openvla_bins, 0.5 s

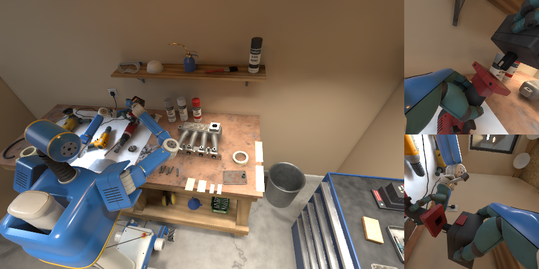R -483 -219 1422, 5 -22 97, -89 -45 -5, 73, tips 16 1 125, 21 89 127, 5 89 126. L -537 -129 1548, 82 56 16, -33 67 -66, 35, tips 15 -21 124, 21 -71 125, 4 -71 125. Base. Camera 1064, -7 -71 -70

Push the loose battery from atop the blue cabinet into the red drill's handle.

123 130 130 134 124 118 154 128 128 128 128 128 128 128 128 128 128 128 128 128 128 128 54 128 128 128 128 128 128 128 128 128 128 128 128
